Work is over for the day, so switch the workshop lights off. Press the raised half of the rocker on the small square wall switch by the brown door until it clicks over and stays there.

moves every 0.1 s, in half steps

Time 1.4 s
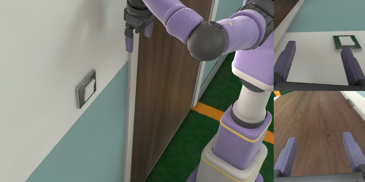C548 R548693551500600500439500421068e596657578 L513698474500600500439500421068e548656430

R506500501 L504498499500500500460
L502506496502500503460
L496518491507500510460
R504498499 L488532484512500516460
L483544480514500522460
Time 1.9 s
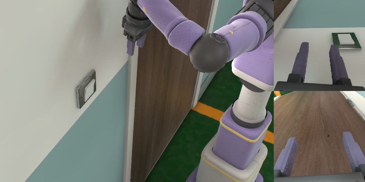C548 R548693551500600500439500421068e596657578 L510704472491599507439501421024e550661426

L480550480516500525469
L478552477520500527500
L476552478522498529500
L474552479520498530500
L474548479520500530500
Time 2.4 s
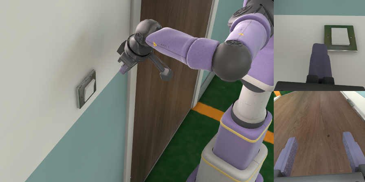C548 R548693551500600500438500421068e596657578 L502718466466590526439500421000e560660420

L474544482522500529500
L475542484522498529500
L475538484520498530500
L476534488520500530500
L476532491520500530500
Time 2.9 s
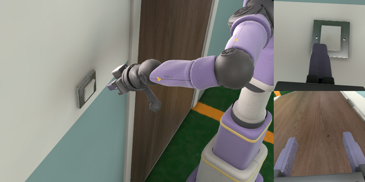C548 R548693551500600500439500421068e596657578 L494729462444571543439500421000e562664418

L477526492520498527500e485538496
L480518497518498524500e490546493
L481512502514500522500e490540497
L482506503510500517500
L482502509508498511500
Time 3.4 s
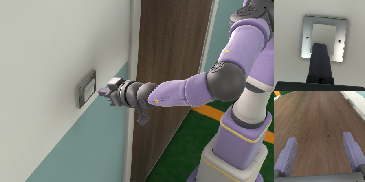C548 R548693551500600500439500421068e596657578 L487733462431551552440500420000e560673418

L480500513
L478498514
L482498513
L488498511
L493498508
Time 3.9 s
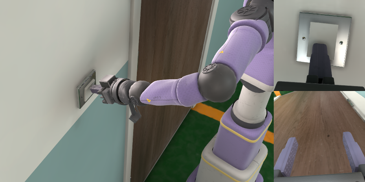C548 R548692551500600500439500421068e596657578 L482733465431550552440500420000e555676419

L490498510
L487498510
L487498510
hold
hold
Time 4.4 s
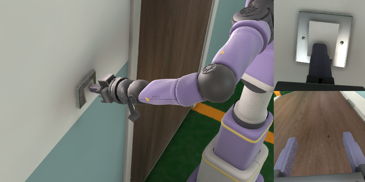C548 R548692551500600500439500421068e596657578 L481733465431550552440500420000e554677420

L504496499500500500540
L520494490500500500540
L545488476500500500540
L568482467501500502540
L577480462501500502540
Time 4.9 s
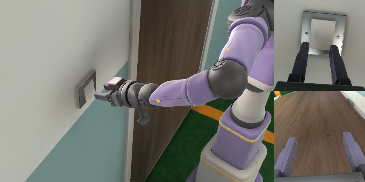C548 R547693551500600500439500421068e596657578 L490731460430550552440500420038e561671417

L572482463500502500537
L556488471
L538492481
L521496492500500500500
hold
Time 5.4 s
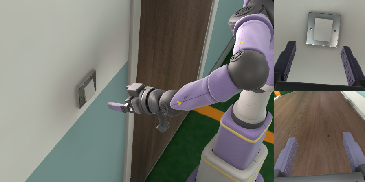C548 R547693551500600500439500421068e596657578 L500729453431550552440500420068e569663416

hold
hold
hold
hold
L506498501
L507498502
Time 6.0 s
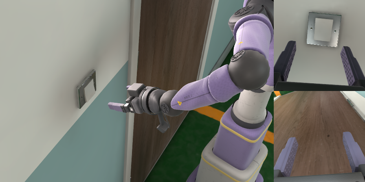C548 R548693551500600500439500421068e596657578 L501729453431550552440500420068e569663416

hold
hold
hold
hold
hold
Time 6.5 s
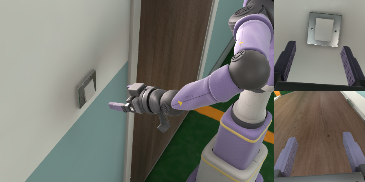C548 R548693551500600500439500421068e596657578 L501729454431550552440500420068e570663416

hold
hold
hold
hold
hold
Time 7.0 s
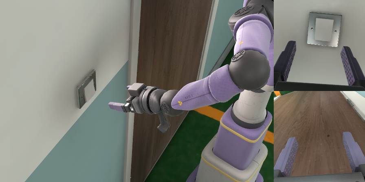C548 R548693551500600500439500421068e596657578 L501729454431550552440500420068e570663416

done
